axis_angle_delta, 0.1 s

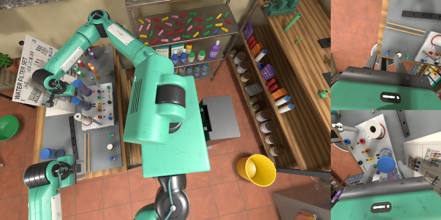R 556 -259 1079, 0 1 -100, 100 -8 0, 69. L 465 118 1130, 0 0 -100, 11 -99 0, 50. Base. Camera 73 113 1836, -2 -31 -95, -99 10 -1

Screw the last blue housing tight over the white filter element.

right position: 0.6 1.1 2.0; rotation: -0.03 0.05 1.00 9.0
left position: 0.0 0.0 0.0; rotation: -0.97 0.24 0.06 0.1
base: 0.0 0.0 0.0
